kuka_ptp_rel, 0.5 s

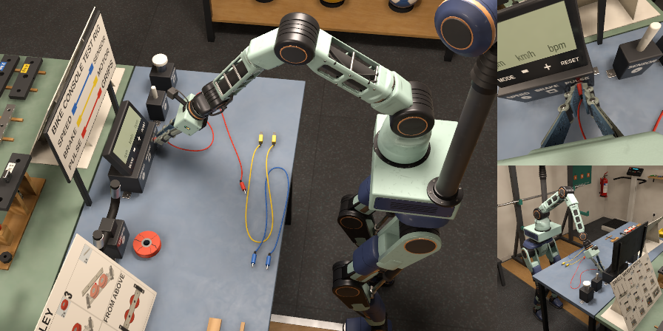R joints -5 47 -12 101 135 13 -133, 716 -32 57, 66 1 -75, 1 -100 0, 11. Torso joints 395. Base. Camera 207 1069 1523, 13 -57 -81, -99 -17 -4

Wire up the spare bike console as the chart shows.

PTP_REL {A1 0.32, A2 -0.05, A3 0.45, A4 -0.11, A5 0.16, A6 -0.31, A7 -0.35}
GRIP(31.9)
